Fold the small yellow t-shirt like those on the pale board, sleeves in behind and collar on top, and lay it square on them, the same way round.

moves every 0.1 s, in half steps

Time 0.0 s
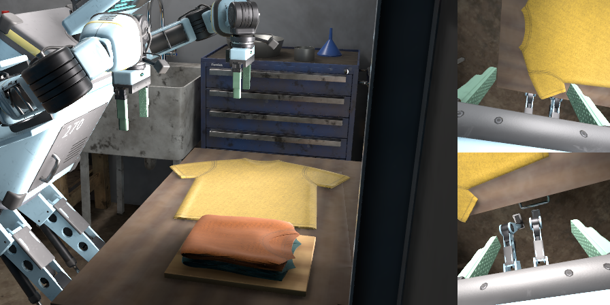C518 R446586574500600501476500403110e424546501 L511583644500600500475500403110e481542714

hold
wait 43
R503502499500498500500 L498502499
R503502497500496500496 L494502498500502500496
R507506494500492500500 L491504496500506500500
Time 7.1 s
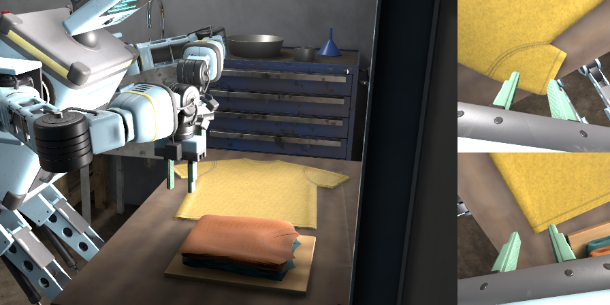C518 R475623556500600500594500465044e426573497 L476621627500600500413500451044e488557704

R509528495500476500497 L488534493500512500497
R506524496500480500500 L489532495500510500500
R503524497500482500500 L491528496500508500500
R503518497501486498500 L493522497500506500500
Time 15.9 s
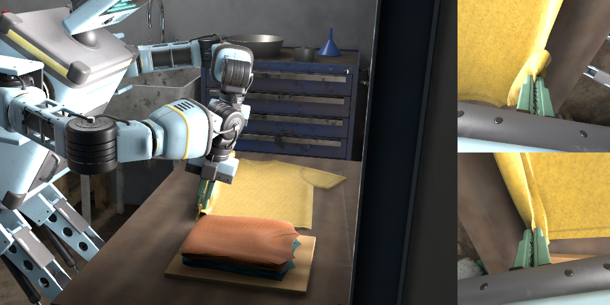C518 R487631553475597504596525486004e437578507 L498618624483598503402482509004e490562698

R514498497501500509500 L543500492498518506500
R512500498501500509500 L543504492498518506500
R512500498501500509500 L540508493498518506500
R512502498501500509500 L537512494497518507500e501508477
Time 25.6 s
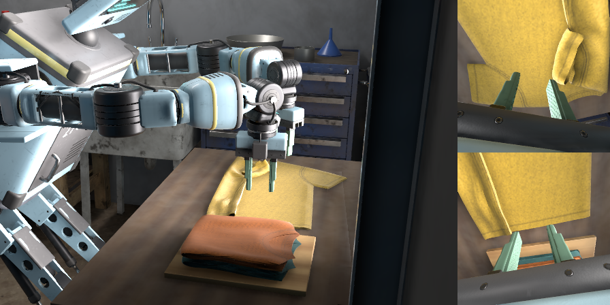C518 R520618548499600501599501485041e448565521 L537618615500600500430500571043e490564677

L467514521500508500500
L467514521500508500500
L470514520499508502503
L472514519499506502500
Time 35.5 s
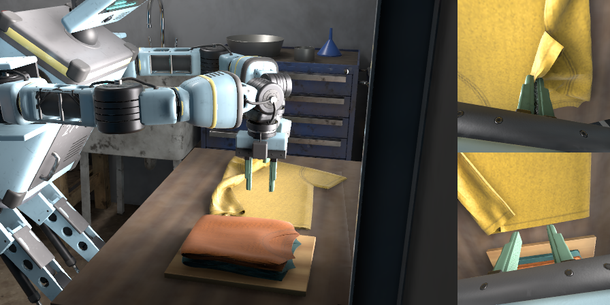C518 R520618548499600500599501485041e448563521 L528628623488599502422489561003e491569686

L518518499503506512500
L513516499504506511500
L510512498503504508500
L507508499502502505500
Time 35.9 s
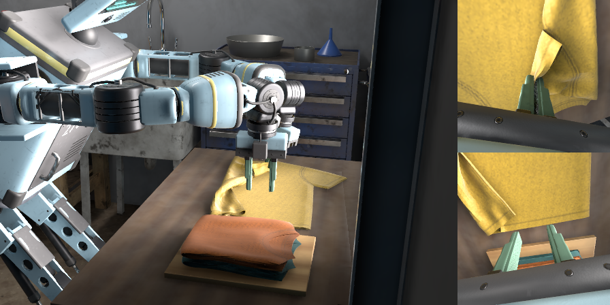C518 R520618548499600500599501485041e448563521 L531632623480598505426482564003e491572678

L504504500500502504500
hold
hold
L500500500
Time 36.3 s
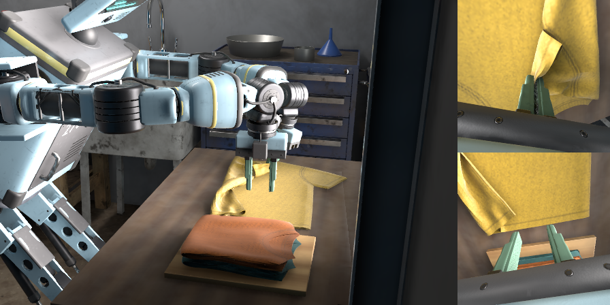C518 R520618548499600500599501485041e448563521 L531632623478597505426480565003e490573676

hold
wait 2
R497502503500498500500
R493502506500494500497
R486504512500488500500
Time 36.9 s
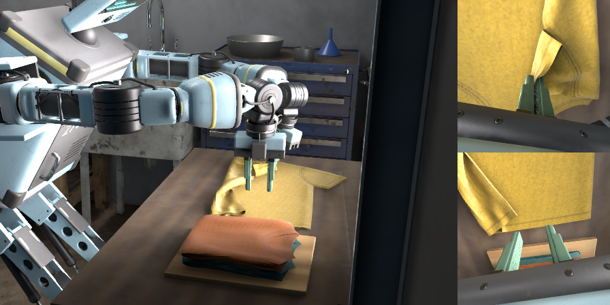C518 R519618549500600500599501488038e448563521 L531632623478597505426480565003e490573676

R481508518500484500500
R477512523500478500500
R472514525500476500495
R472518525500476500500
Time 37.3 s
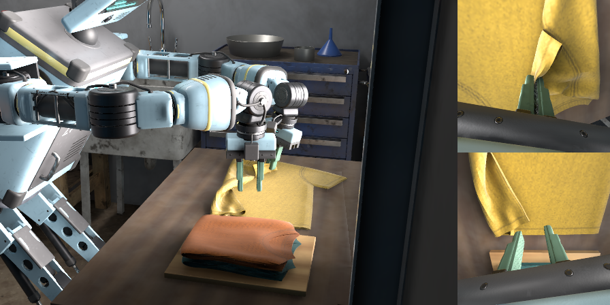C518 R514621554500600500600500504033e446565518 L531632623478597505426480565003e490573676

R475520522500478500500
R479520519500480500500
R482518516500482500500
R488520512499486502500
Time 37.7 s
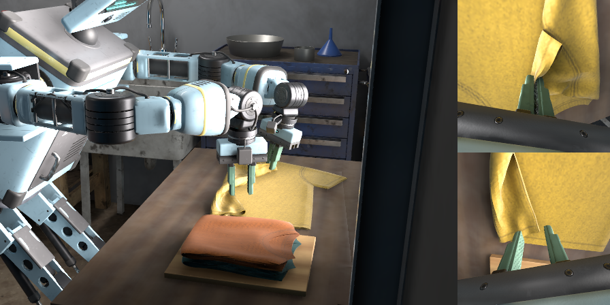C518 R509625558500600500598500519033e445567516 L531632623478597505426480565003e490573676

R492522508499490502500
R496522505500494500500
R497522501500496500500e500502500
R500524500500496500500
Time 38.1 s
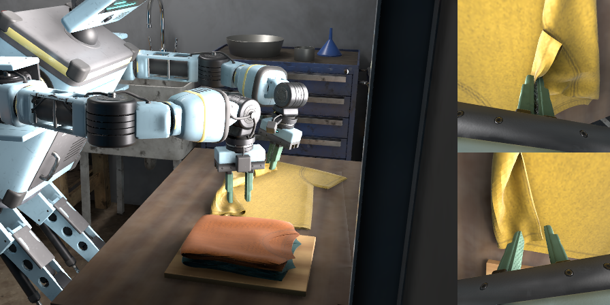C518 R509630558500600500597501524033e445569516 L531632623478597505426480565003e490573676

R502522501
R500522500
R500516500
R500512500500498500500
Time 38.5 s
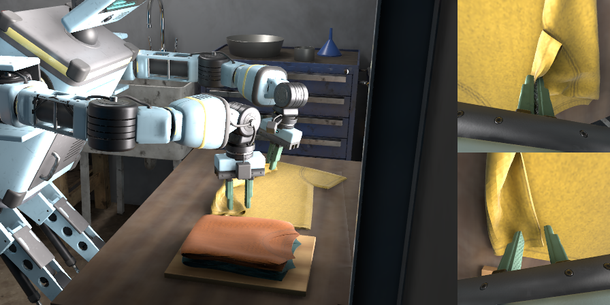C518 R509634558500600500597501524033e445571516 L531632623478597505426480565003e490573676

R500508500
hold
hold
R500498500500500500494
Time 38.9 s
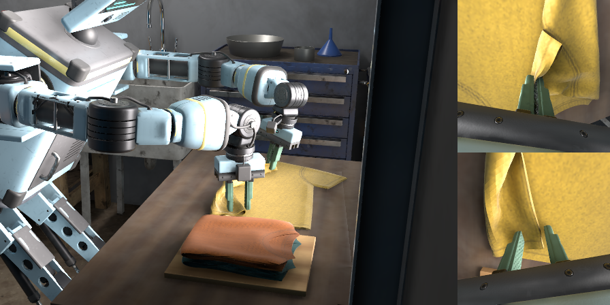C518 R509635558500600500597501525031e445571516 L531632623478597505426480565003e490573676

hold
R498500499500500500496
hold
hold
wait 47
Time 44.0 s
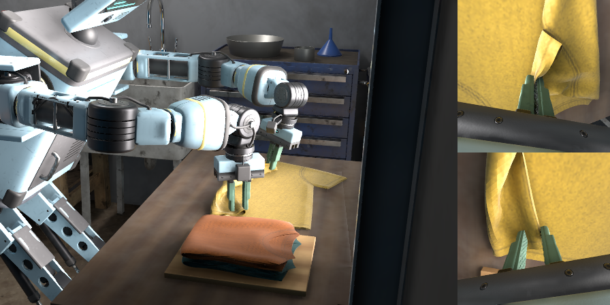C518 R508635558500600500597501525023e445571516 L531632623478597505426480565003e490573676

R498500499500500500492
hold
hold
R500500500500500500503
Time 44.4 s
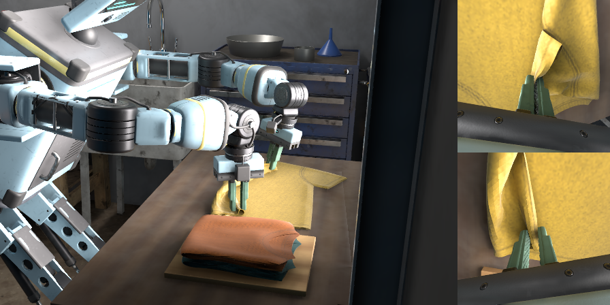C518 R508635558500600500597501525015e445571516 L531632623478597505426480565003e490573676

R500500500500500500497
R498500499
hold
hold
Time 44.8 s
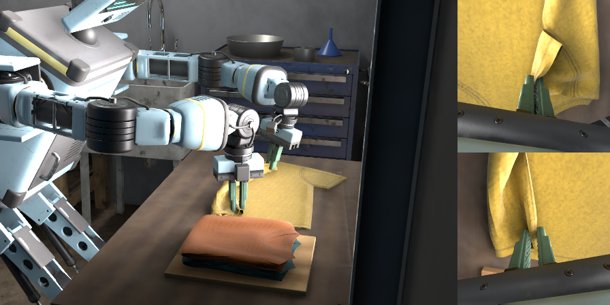C518 R508635558500600500597501525012e444571516 L531632623478597505426480565003e490573676

R500500500500500500497
hold
R497500501500500500497
hold
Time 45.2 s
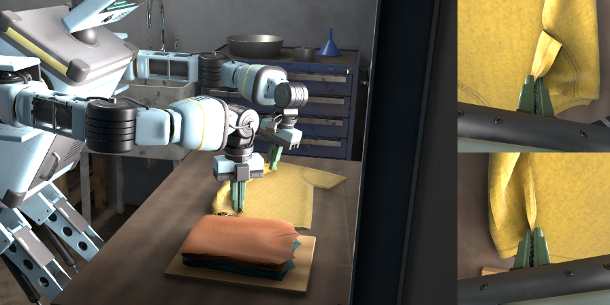C518 R508635558500600500597501525003e444571516 L531632623478597505426480565003e490573676

R498500499500500500505
R499500497500500500495
R498500499
hold
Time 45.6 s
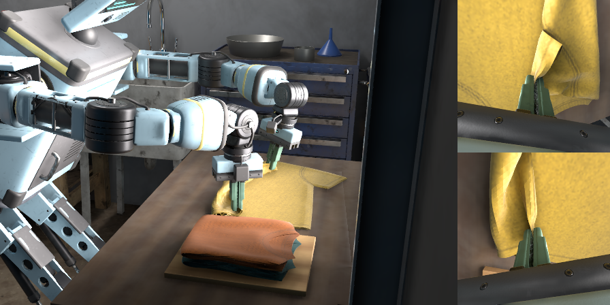C518 R507635558500600500597500525002e444571515 L531632623478597505426480565003e490573676

hold
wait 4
R498498499500502500500 L500498500
R497498497 L498496499
R498494495500504500500 L497492501501498498500
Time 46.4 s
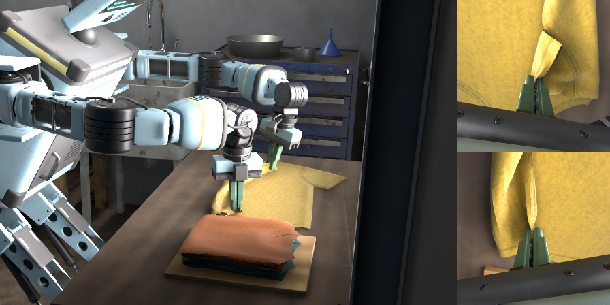C518 R507635558500600500597501524002e444571515 L531632623478597505426480565003e490572676

R496492494500508500500 L495488502
R492490492501510498500 L495484502499498497500
R489488489501510498500 L493482501499496497500
R488486488500512500500 L490478502500494496500
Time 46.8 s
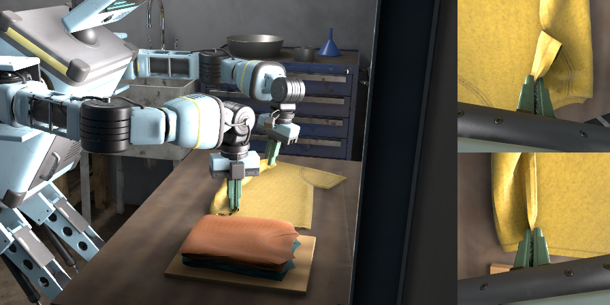C518 R506632556500600500598500518002e442570512 L530629623480598504424482563003e491571679

R488486488500514500500 L488476502500494496500
R487486490500512500500 L486476503499494497500
R487486490502512501500 L483478504499494497500
R487488490502512501500 L484478502500494496500
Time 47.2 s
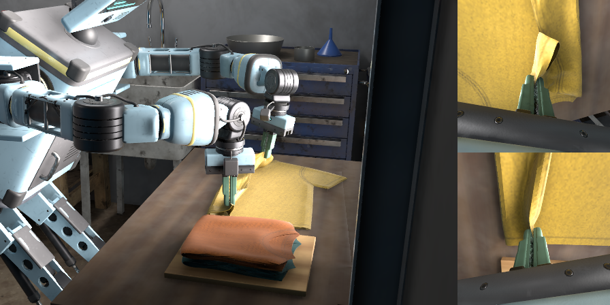C518 R503629553500600500600500508002e439569509 L527623623483599503421485559003e491568685

R486488492500512500500 L484478502500492496500
R485488494500512500500 L483478504500492496500
R487490494500510500500 L482480506500492496500
R486492496500508500500 L480482502500492496500
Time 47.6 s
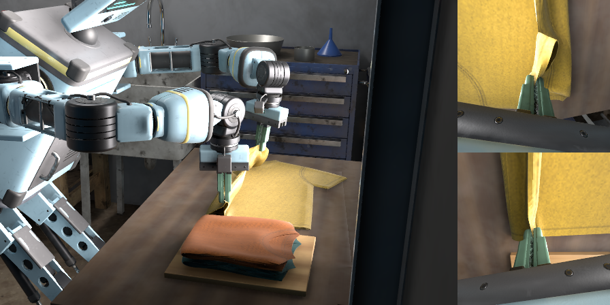C518 R500627552500600500600500500002e437568507 L523619624487599502417488555003e491565690

R485492496500508500500 L480482502500492496500
R482492497500510500500e489488491 L474482504500490496500e499480523
R481492498500510500500 L469482506500486496500
R478492499500508500500 L465480507501484494500
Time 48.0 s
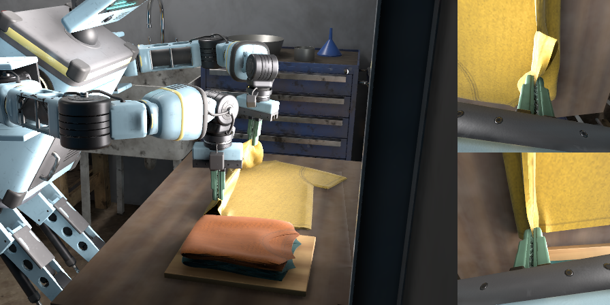C518 R496625551501600500600499493002e434566504 L518615625491600501412492548003e490562695

R478492499499508502500 L463480506501484494500
R478494499499508502500 L461482505501484494500
R478494499500508500500 L463484506501484494500
R480494500500506500500 L465484507500484496500
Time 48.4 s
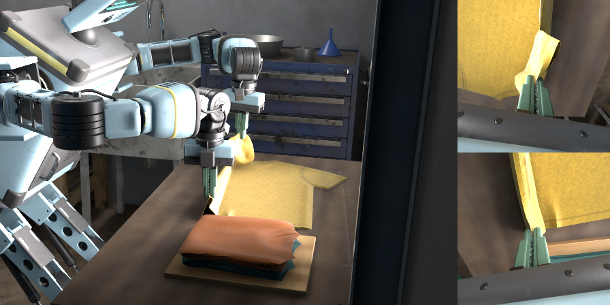C518 R491623551500600500599500487002e432565502 L509611626497600500407497537003e489559700

R482494501500506500500 L467486506500486496500
R485496500 L474490504500490496500
R489498500500504500500 L481492503501492498500
L490496502
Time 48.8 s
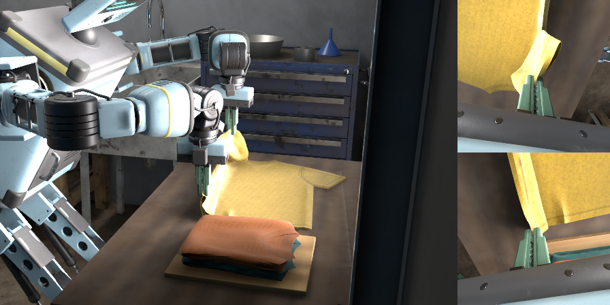C518 R488623551500600500599500484002e430565500 L503608627500600500404500528003e489557703

hold
R503502499501500503500 L507504499499502502500
R507502499500500504500 L512508497499506502500
R509504499502500505500 L517512496498510504500e501502492
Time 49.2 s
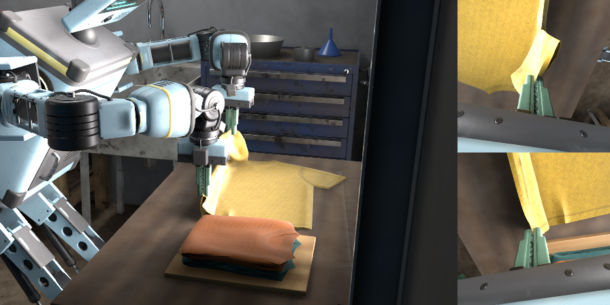C518 R488623551499600500599501484002e430565501 L504609627498600500405498530003e489558703

R512506498501500507500 L523514497500510504500
R512508497501500507500 L528514497500512504500
R514508497501500507500 L528518495499514506500
R516508498501500509500 L528518495499514506500
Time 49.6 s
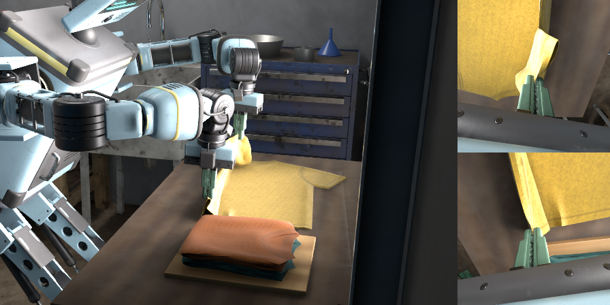C518 R491624551493600502598507484002e433566503 L510612626494600500408494539003e489560700

R516508498501500509500 L528520497499514506500
R514508497501500507500 L526520496499514506500
R512508497501500507500 L523520497499512506500
R512508497501502509500 L521518496501510507500
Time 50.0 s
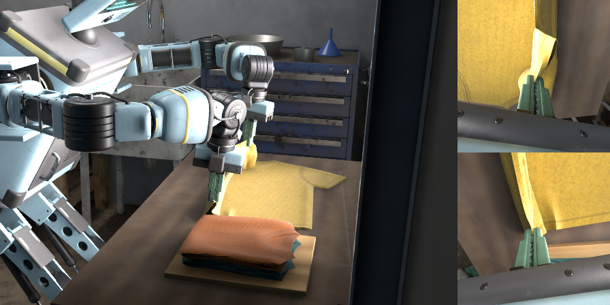C518 R494626550487599503598513484002e437567507 L515617625489599501413490548003e490563696

R512510498501500509500 L519520497501510507500
R510512498501500507500 L519522497501510507500
R510510498501500507500 L519524497501510507500
R510510498501500507500 L517524496501510507500
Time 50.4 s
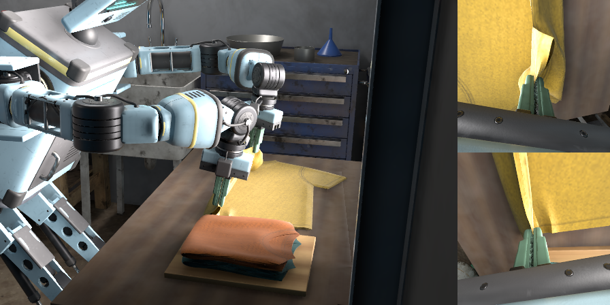C518 R497628550481598503597519484002e440569510 L520621625483599502417485554003e491567691

R511512500501500507500 L517526496501510507500
R512512498501500509500 L519526497501510507500
R510512498501500509500 L519526497501510507500
R509512499501500507500 L516526498503510508500
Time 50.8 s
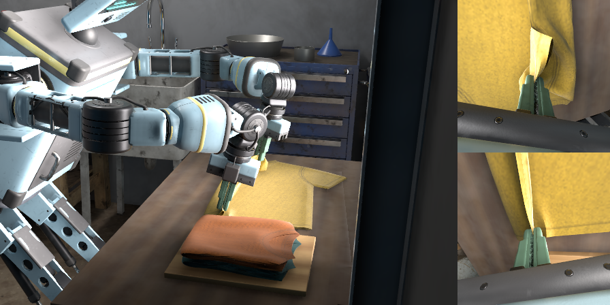C518 R499631550475597504595526484002e443571514 L524627624478597505423479560003e491570684

R509512499501500507500 L513524499503508508500
R507510499499500506500 L510520498502506505500
R504508500500500504500 L507516499501504503500
R503504499 L504510500501504503500
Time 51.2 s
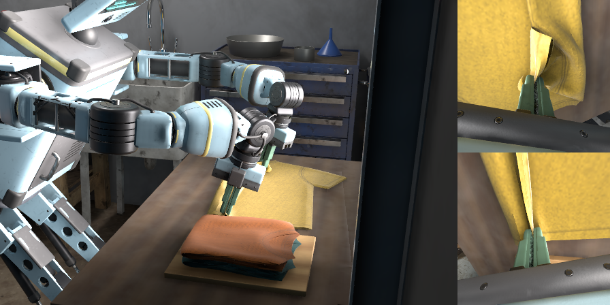C518 R500633550471595505594530485002e446572517 L526632624474596507427475564003e491573678

R501502498 L504506500
R501502498499500502500
Re501494503
Le501494498
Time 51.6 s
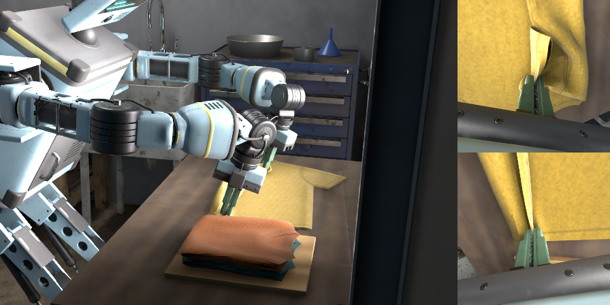C518 R501634549470595505594531485002e446572518 L526632623473596508428474564003e490574677

hold
hold
hold
hold
L501498503
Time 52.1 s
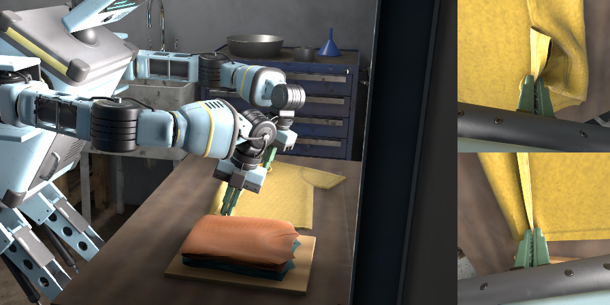C518 R501634549470595505594531485002e446572518 L526632623473596508428474564003e490573677

R501498503 L503494503
L507490503499502502500
R501498503 L509486504
R502500501502500501500 L509488504
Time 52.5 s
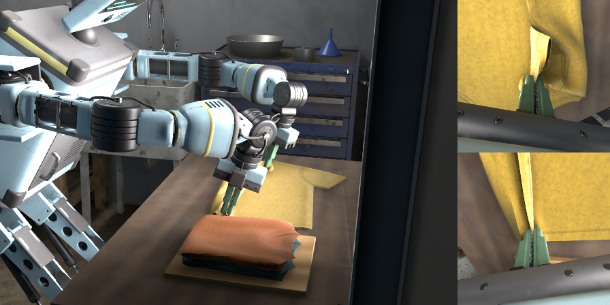C518 R501633550470595505594531485002e446572518 L528630624472596508428474565003e490572676

R501500503 L511490505
R501500503 L512496503
L512500503
R502500501 L513504501
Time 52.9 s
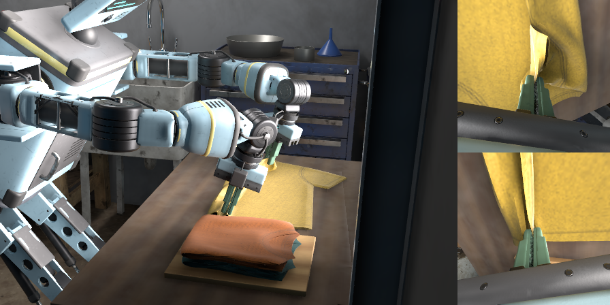C518 R501633550469595505594531485002e447572519 L530629625472596508428474565003e490572674

L513508501501500498500
R502502501 L513514501502500496500
L512514498
R499502502 L510512498499500497500
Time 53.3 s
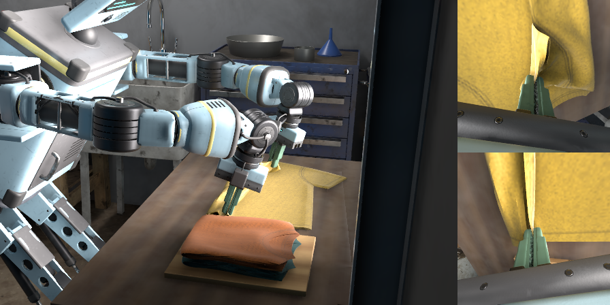C518 R501633550469595506594531485002e447572519 L533632625473596508428475565003e489573671

R500502500 L506508501
L504504502
hold
hold
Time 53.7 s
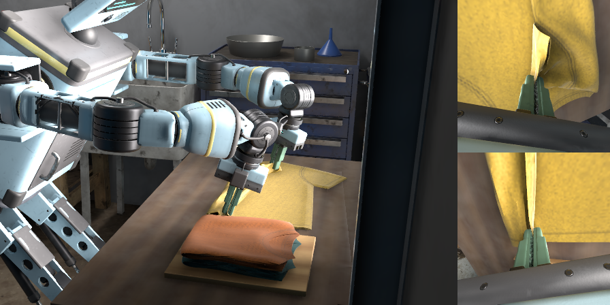C518 R501634550469595506594531485002e447572519 L534633625474596507428476565003e489574671

hold
R497498501 L498498499501500498500
L496494500501498498500
R496494498499500497500 L494486499499496497500
R494492499 L491480501499494497500
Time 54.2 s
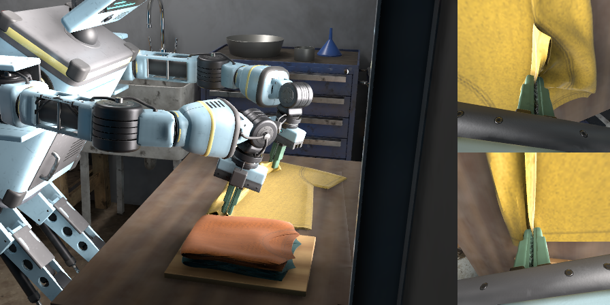C518 R501633550470595505594530485002e446572518 L533631625476597507426477563003e490573673

R491488501500500496500 L485474500498492495500
R491486501499500493500 L480470500499490493500
R489484500499500493500 L476466501499488493500e503472545
R487484501499500493500 L474462500497486492500
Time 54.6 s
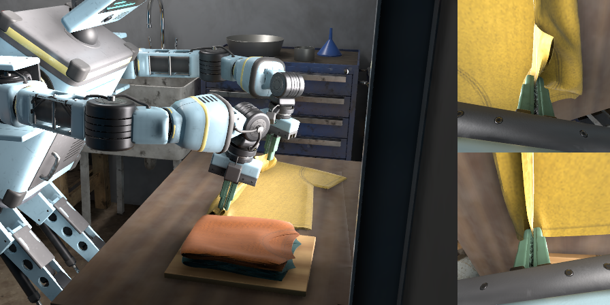C518 R499630551475597504595526485002e444570515 L529625625481598504420482558003e491568682

R485486500499500493500 L471464501497484492500
R487488501499500493500 L470468500499484491500
R487488501498500490500 L467472501499482491500
R485490500498500490500 L467474501499482493500
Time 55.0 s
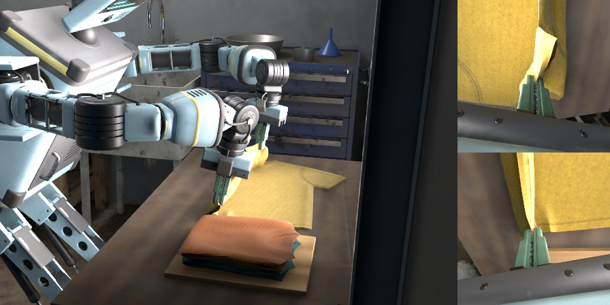C518 R496627551481598503597519484002e440568510 L522617625487599501413488547003e491564691

R484492502499500491500 L464478502501480494500
R484492502499500491500 L462480503501478492500
R484492502498500490500 L459480504501476492500
R484494502498500488500 L458480506501476494500e495478526
